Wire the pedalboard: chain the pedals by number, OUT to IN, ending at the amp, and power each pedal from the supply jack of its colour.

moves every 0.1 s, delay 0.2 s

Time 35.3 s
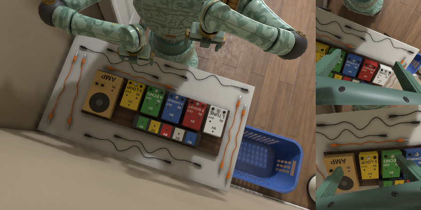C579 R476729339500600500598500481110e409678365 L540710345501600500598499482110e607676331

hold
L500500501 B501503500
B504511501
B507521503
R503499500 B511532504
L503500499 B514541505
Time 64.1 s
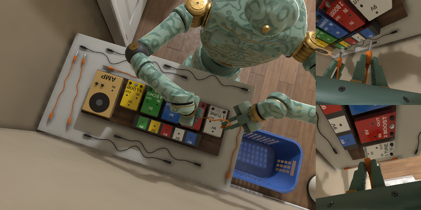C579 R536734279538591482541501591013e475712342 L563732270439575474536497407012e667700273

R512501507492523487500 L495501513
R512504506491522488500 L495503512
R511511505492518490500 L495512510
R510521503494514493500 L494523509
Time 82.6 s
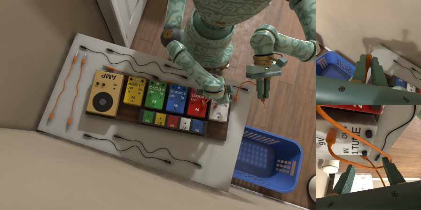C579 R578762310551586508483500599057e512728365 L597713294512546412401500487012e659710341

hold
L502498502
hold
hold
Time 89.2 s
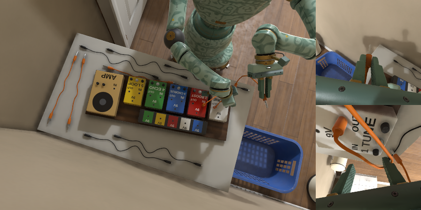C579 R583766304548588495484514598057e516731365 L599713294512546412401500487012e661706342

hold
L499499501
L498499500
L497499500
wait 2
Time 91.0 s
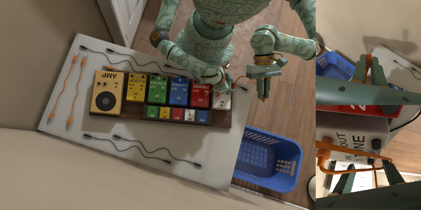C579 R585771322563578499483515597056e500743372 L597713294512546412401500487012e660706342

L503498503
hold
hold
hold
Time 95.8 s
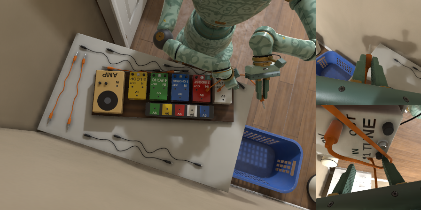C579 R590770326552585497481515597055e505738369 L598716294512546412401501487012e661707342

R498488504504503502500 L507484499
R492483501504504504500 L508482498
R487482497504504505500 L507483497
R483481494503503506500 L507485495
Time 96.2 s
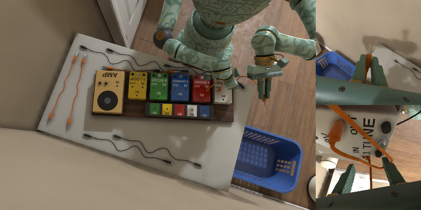C579 R588767326549587500481511597057e504733368 L600712293512546412401500487012e662705342

R482480492502502507500 L508488493
R483479492502501508500 L510489491
R484478492501501509500 L511490490
R484478492501501510500 L512491489
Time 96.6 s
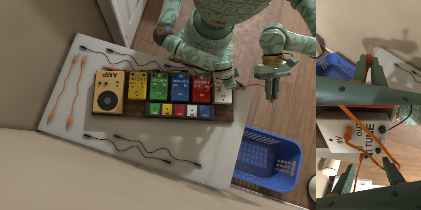C579 R581758323540591502483505598058e504722367 L603706290512546412401500487012e664704343

R484478492501500510500 L512491489
R485477492500500510500 L512492489
R486479493500500510500 L511492490
R491487496 L507495494
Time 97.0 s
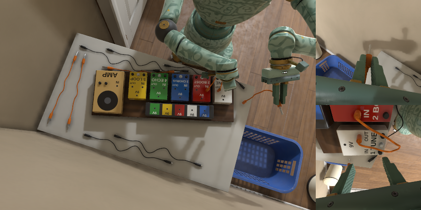C579 R573748320527596504483501599058e508711366 L608702285512546412401500487012e666705343

R497496499500500502500 L503498498
hold
R500499501
hold
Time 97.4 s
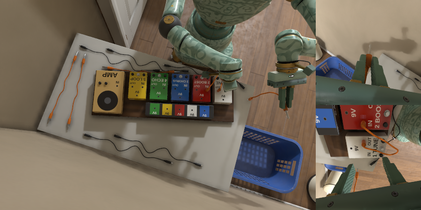C579 R570744318520598504483499599058e510707366 L610701282512546412401500487012e667705343

hold
L498499501
L497500500
L497500500
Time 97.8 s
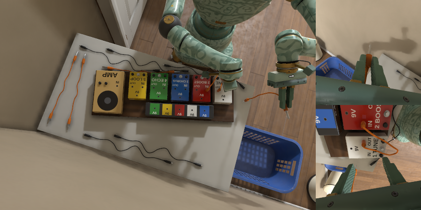C579 R570744318520598504483499599058e510707366 L610701282512546412401500487012e667705343

hold
hold
hold
hold
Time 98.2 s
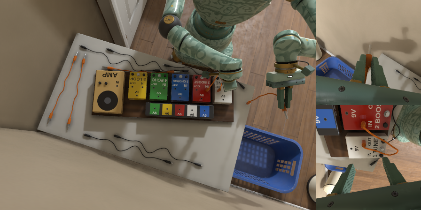C579 R570744318520598504483499599058e510707366 L609701282512546412401500487012e666705343

hold
hold
hold
hold
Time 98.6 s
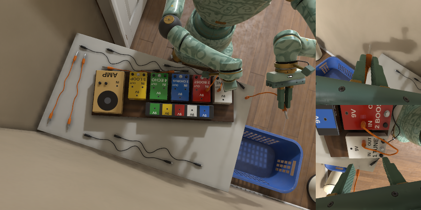C579 R570744318520598504483499599058e510707366 L609701282512546412401500487012e667705343

hold
hold
hold
hold
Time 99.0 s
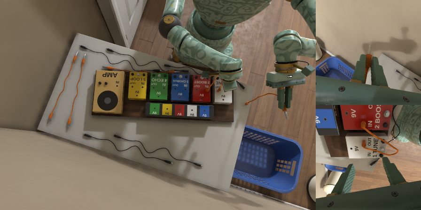C579 R570744318520598504483499599058e510707366 L609701282512546412401500487012e667705343

hold
hold
hold
hold
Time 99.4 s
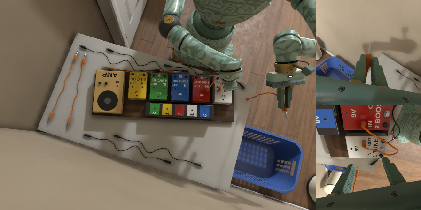C579 R570744318520598504483499599058e510707366 L609701282512546412401500487012e667705343

hold
hold
hold
hold
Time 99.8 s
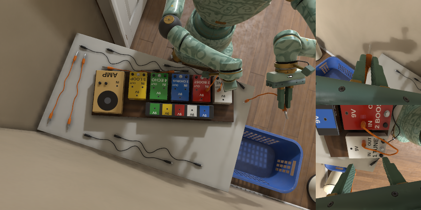C579 R570744318520598504483499599058e510707366 L609701282512546412401500487012e667705343

hold
hold
hold
hold
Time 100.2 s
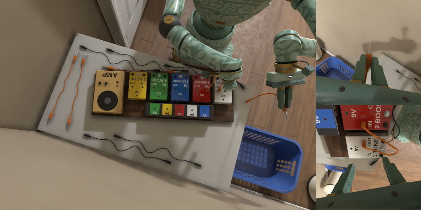C579 R570744318520598504483499599058e510707366 L609701282512546412401500487012e667705343

hold
hold
hold
hold
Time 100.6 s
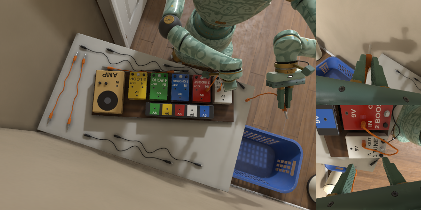C579 R570744318520598504483499599058e510707366 L609701282512546412401500487012e667705343

hold
hold
hold
hold
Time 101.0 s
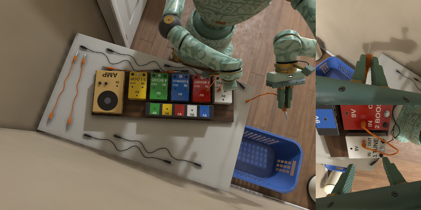C579 R570744318520598504483499599058e510707366 L609701282512546412401500487012e667705343

hold
hold
hold
hold
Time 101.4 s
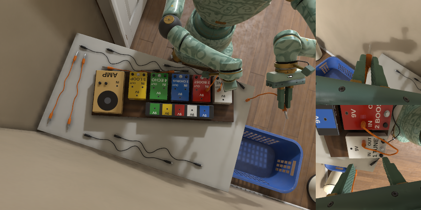C579 R570744318520598504483499599058e510707366 L609701282512546412401500487012e667705343

hold
hold
hold
hold
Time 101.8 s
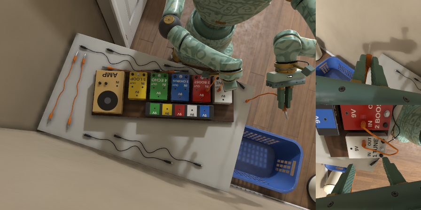C579 R570744318520598504483499599058e510707366 L609701282512546412401500487012e667705343

hold
hold
hold
hold
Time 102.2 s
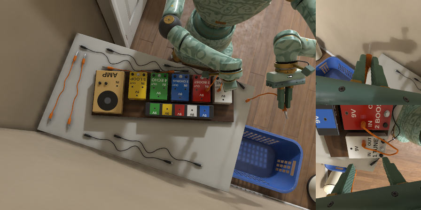C579 R570744318520598504483499599058e510707366 L609701282512546412401500487012e667705343

R502500509498490505460
R505501517496479511460
R507501520495475513460
R507501520494476513475 L500499501
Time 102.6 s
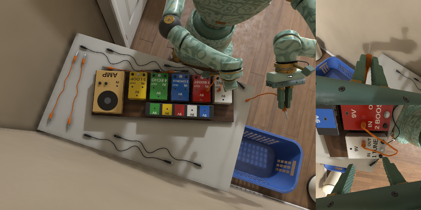C579 R571744320514599504473500596040e512705366 L609701282512546412401501487012e667705343

R506501520493476512500
R506500520492476511500
R507500520491476510500
R507501520491476509500
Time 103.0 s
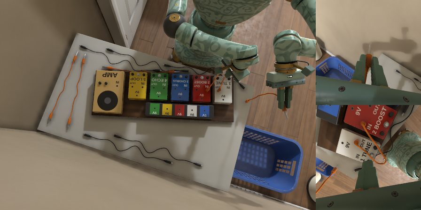C579 R574745329495600496440500580000e515703366 L609701282512546412401500487012e666705343

R507502519490476508500
R506503517489476507500
R506506516488476506500e497514498
R506509515487476504500
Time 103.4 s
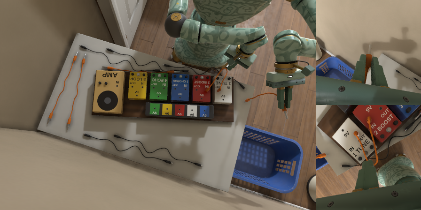C579 R577745337486596478415500552000e515703365 L609701282512546412401500487012e666705343

R506510514487476503500
R505510514487476502500
R506510514487476501500
R505512513487478500500e491540502
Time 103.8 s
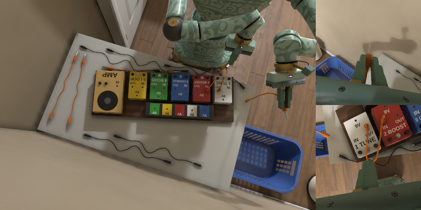C579 R580749343492589455401500517000e513713365 L609701282512546412401500487012e666705343

R504522508490482499500e493551506
R503533503493487499500e493560510
R501542495e494562516
R500546488e495556520
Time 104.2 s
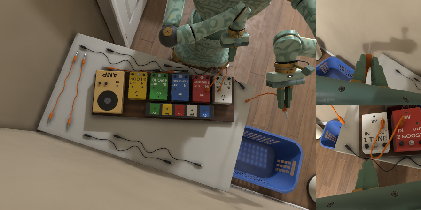C579 R582758347508580441401500486000e509735367 L609701282512546412401500487012e666705343

R499537481e495540518
R499524478e496522511
R499512479
R499503483499501499500
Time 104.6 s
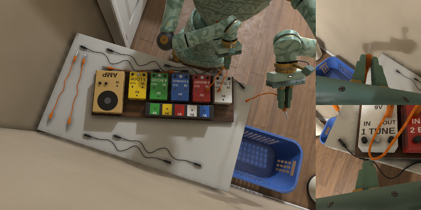C579 R582775342510579440401500483000e507752374 L609701282512546412401500487012e666705343

R499499486499502499500
R499499484499502500500
R498499477499503500500
R501501498500500500510
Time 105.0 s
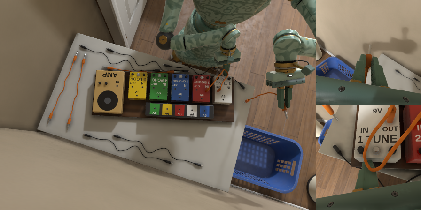C579 R582777337510579440401501484000e507753375 L609700283512546412401500487012e666705343

R501501498500500500505
hold
hold
R500501497
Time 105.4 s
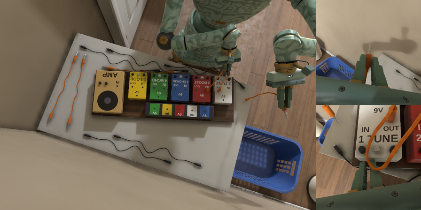C579 R582777337510580441401500484000e507753374 L609701282512546412401500487012e666705343

hold
hold
hold
hold
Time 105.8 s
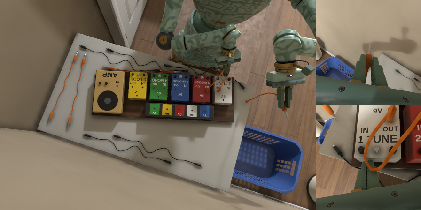C579 R582777337510580440401500484000e507753374 L609701283512546412401500487012e666705343

R500499495
R500498494
R499497491
R499497489
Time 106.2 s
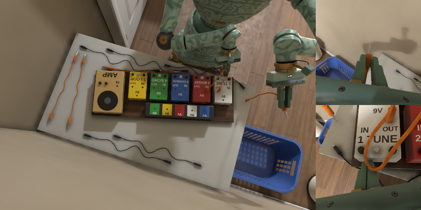C579 R582777337510580441401501484000e507753374 L609701283512546412401500487012e666705343

R499497488
R499498487
R499499486
R499499485
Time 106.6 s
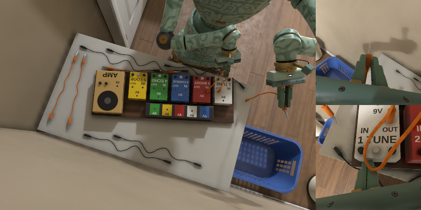C579 R582776335510580442401501484000e507752374 L609700283512546412401500487012e666705343

R499500484
R498501483
R498501482
R498502482
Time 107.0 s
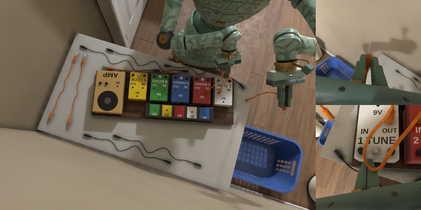C579 R582776334510580441401501484000e507751374 L609700283512546412401500487012e666705343

hold
R501502498500500500500
hold
hold
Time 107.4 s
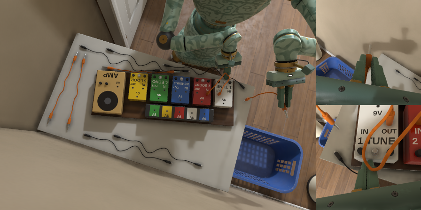C579 R582775332510580441401501484000e507751373 L609701283512546412401500487012e667705343

R500500499 L500499501
hold
hold
hold
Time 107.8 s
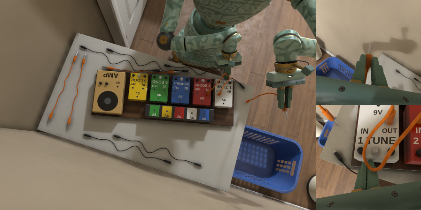C579 R582776332510580442401501484000e507751373 L609701282512546412401500487012e666705343

hold
hold
hold
hold
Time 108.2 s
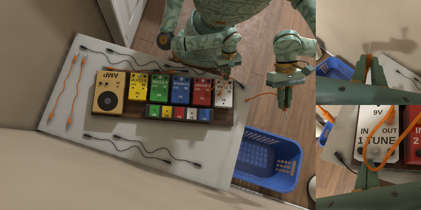C579 R582776332510580441401501484000e507751373 L609701282512546412401500487012e666705343

R500499498
R500498496
R500497494
R499497492
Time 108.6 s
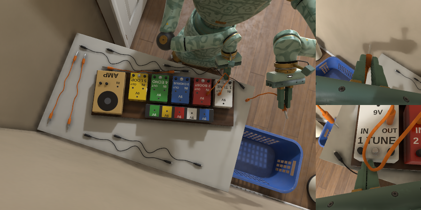C579 R582776332511581442401501484000e507751373 L609701282512546412401500487012e666705343

hold
hold
hold
R500498494
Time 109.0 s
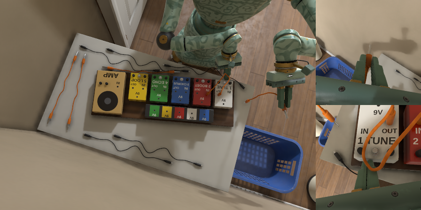C579 R582775332511581443401501483000e507751373 L609701283512546412401500487012e666705343

hold
hold
R499498492
R499498490
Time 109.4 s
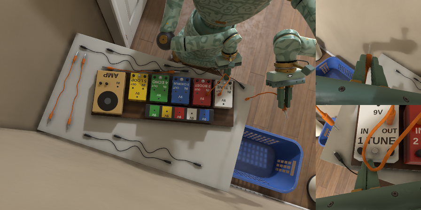C579 R582775332511581443401501484000e508750373 L609701283512546412401500487012e666705343

R499498488499501500500
R500499486499502500500
R500499484
R499500482498502500500
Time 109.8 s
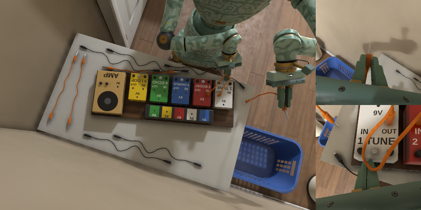C579 R582775330510582443401502484000e508750373 L609701283512546412401500487012e666705343

R499501480
R500501498500500500500
hold
R501501499
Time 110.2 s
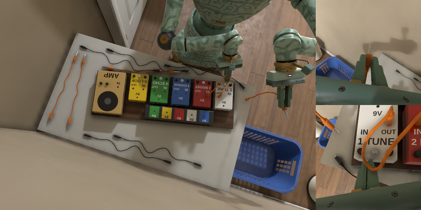C579 R582774329510582443401502485000e508749372 L609701283512546412401500487012e667705343

hold
hold
hold
hold
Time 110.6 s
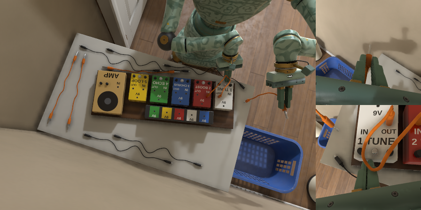C579 R582775329510582443401501485000e509749372 L609701282512546412401500487012e666705343

hold
hold
hold
hold
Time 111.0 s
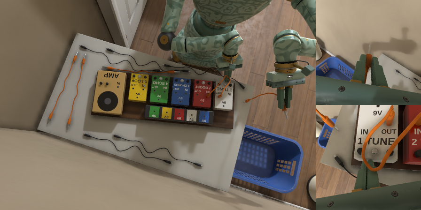C579 R582775329510582443401501485000e509749372 L609701282512546412401500487012e666705343

hold
hold
hold
hold
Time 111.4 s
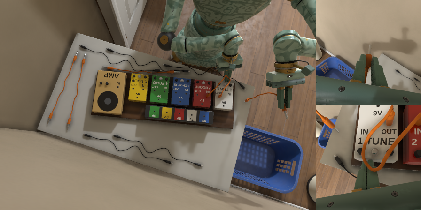C579 R582775329510582443401501485000e509749372 L609701282512546412401500487012e666705343

hold
R500502501
R500503501
R500505501499500499500
